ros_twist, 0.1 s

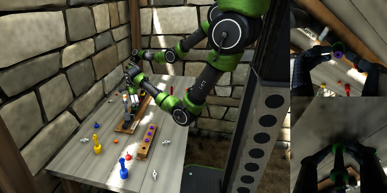R 678 -441 830, 0 0 -100, -58 -81 0, 27, tips 0 -23 146, 12 21 147, -12 21 147. L 533 -57 877, -2 3 -100, 56 -82 -4, 30, tips 0 24 129, 12 -22 131, -12 -24 131. Base. Camera 176 835 1476, 26 -83 -50, -96 -27 -5

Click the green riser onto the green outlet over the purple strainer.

right_twist: {linear: {x: 0.000, y: 0.000, z: 0.000}, angular: {x: 0.00, y: 0.00, z: 0.00}}
right_gripper: {position: 0.009}
right_thumb: {thumb_x: 0.000, thumb_y: 0.130, thumb_z: -0.074}
right_index: {index_x: 0.000, index_y: -0.101, index_z: -0.049}
right_middle: {middle_x: 0.000, middle_y: -0.101, middle_z: -0.049}
left_twist: {linear: {x: 0.000, y: 0.000, z: 0.000}, angular: {x: 0.00, y: 0.00, z: 0.00}}
left_gripper: {position: 0.030}
left_thumb: {thumb_x: 0.000, thumb_y: 0.000, thumb_z: 0.000}
left_index: {index_x: 0.000, index_y: 0.000, index_z: 0.000}
left_middle: {middle_x: 0.000, middle_y: 0.000, middle_z: 0.000}
cmd_vel: {linear: {x: 0.000, y: 0.000}, angular: {z: 0.00}}
